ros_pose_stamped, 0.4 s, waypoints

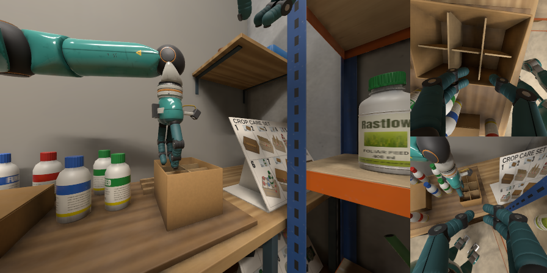R 384 42 373, 47 42 -78, 66 -75 0, 15, tips 0 -16 145, 12 16 147, -12 15 147. L 461 241 140, 4 1 -100, -59 -81 -3, 36, tips 0 28 146, 12 -25 147, -12 -26 147. Base. Head 23 0. Camera 183 35 198, 92 39 0, 39 -92 0
right_pose: {position: {x: 0.3841, y: 0.0417, z: 0.3729}, orientation: {x: -0.883, y: -0.330, z: -0.313, w: 0.118}}
right_gripper: {position: 0.0147}
right_thumb: {thumb_x: 0.0000, thumb_y: -0.0163, thumb_z: 0.1454}
right_index: {index_x: 0.0115, index_y: 0.0155, index_z: 0.1469}
right_middle: {middle_x: -0.0115, middle_y: 0.0155, middle_z: 0.1469}
left_pose: {position: {x: 0.4608, y: 0.2413, z: 0.1402}, orientation: {x: -0.951, y: 0.309, z: -0.015, w: 0.011}}
left_gripper: {position: 0.0360}
left_thumb: {thumb_x: 0.0000, thumb_y: 0.0276, thumb_z: 0.1456}
left_index: {index_x: 0.0115, index_y: -0.0253, index_z: 0.1467}
left_middle: {middle_x: -0.0115, middle_y: -0.0257, middle_z: 0.1468}
base: {forward: 0.0000, left: 0.0000, turn_left: 0.000}
head: {pan: 0.397, tilt: 0.001}

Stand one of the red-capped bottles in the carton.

right_pose: {position: {x: 0.3839, y: 0.0419, z: 0.3729}, orientation: {x: -0.883, y: -0.330, z: -0.313, w: 0.118}}
right_gripper: {position: 0.0149}
right_thumb: {thumb_x: 0.0000, thumb_y: -0.0164, thumb_z: 0.1454}
right_index: {index_x: 0.0115, index_y: 0.0151, index_z: 0.1468}
right_middle: {middle_x: -0.0115, middle_y: 0.0151, middle_z: 0.1468}
left_pose: {position: {x: 0.4198, y: 0.2786, z: 0.1825}, orientation: {x: -0.950, y: 0.304, z: -0.070, w: -0.012}}
left_gripper: {position: 0.0455}
left_thumb: {thumb_x: 0.0000, thumb_y: 0.0319, thumb_z: 0.1455}
left_index: {index_x: 0.0115, index_y: -0.0309, index_z: 0.1466}
left_middle: {middle_x: -0.0115, middle_y: -0.0299, middle_z: 0.1467}
base: {forward: -0.0001, left: 0.0000, turn_left: 0.000}
